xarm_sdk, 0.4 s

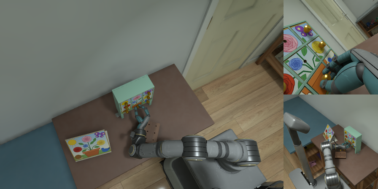R 473 289 103, 100 2 0, 2 -100 0, 9, tips 13 28 104, 21 49 105, 5 49 105. Base. Camera 144 461 1098, 35 -20 -91, -46 -89 2
arm.set_servo_cartesian([473.3, 288.5, 103.1, 70.3, -89.7, 111.1])
arm.set_gripper_position(93)
arm.move_thumb(12.7, 27.6, 104.3)
arm.move_index(20.7, 49.3, 105.4)
arm.move_middle(4.5, 48.8, 104.5)
base.move(0.0, 0.0, 0.0)

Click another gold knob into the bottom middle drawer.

arm.set_servo_cartesian([461.9, 288.9, 103.5, 121.9, -89.7, 59.4])
arm.set_gripper_position(239)
arm.move_thumb(12.6, 20.3, 104.3)
arm.move_index(20.6, 58.9, 105.3)
arm.move_middle(4.6, 58.4, 104.6)
